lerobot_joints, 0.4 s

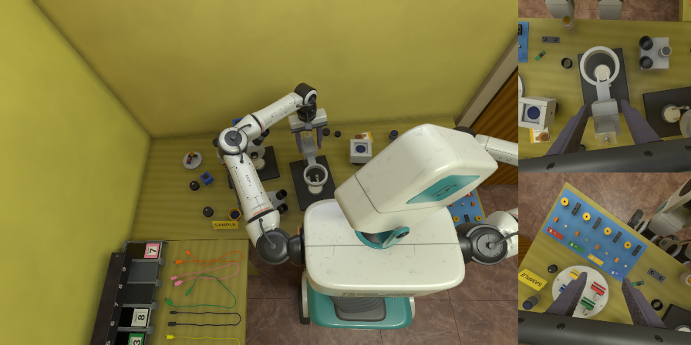R joints 110 69 -114 130 -88 82 -146, 339 -280 188, 0 0 -100, -43 90 0, 68. L joints 104 26 -108 80 -67 85 61, 490 132 215, -17 -4 -98, -19 98 0, 64. Torso joints 379. Base. Camera -135 156 1240, 45 15 -88, 2 -99 -16
{"right_j1.pos": 110.3, "right_j2.pos": 69.4, "right_j3.pos": -114.2, "right_j4.pos": 130.2, "right_j5.pos": -87.6, "right_j6.pos": 81.6, "right_j7.pos": -146.2, "right_grip.pos": 53, "left_j1.pos": 103.5, "left_j2.pos": 25.8, "left_j3.pos": -108.1, "left_j4.pos": 79.7, "left_j5.pos": -66.8, "left_j6.pos": 85.2, "left_j7.pos": 60.6, "left_grip.pos": 50, "t1.pos": 378.7, "forward.pos": 0.0, "left.pos": 0.0, "turn_left.pos": 0.0}

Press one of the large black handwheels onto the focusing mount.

{"right_j1.pos": 110.3, "right_j2.pos": 69.3, "right_j3.pos": -114.2, "right_j4.pos": 130.2, "right_j5.pos": -87.6, "right_j6.pos": 81.6, "right_j7.pos": -146.1, "right_grip.pos": 53, "left_j1.pos": 111.8, "left_j2.pos": 35.1, "left_j3.pos": -107.3, "left_j4.pos": 87.2, "left_j5.pos": -64.3, "left_j6.pos": 90.9, "left_j7.pos": 65.8, "left_grip.pos": 18, "t1.pos": 378.9, "forward.pos": 0.0, "left.pos": 0.1, "turn_left.pos": 0.0}
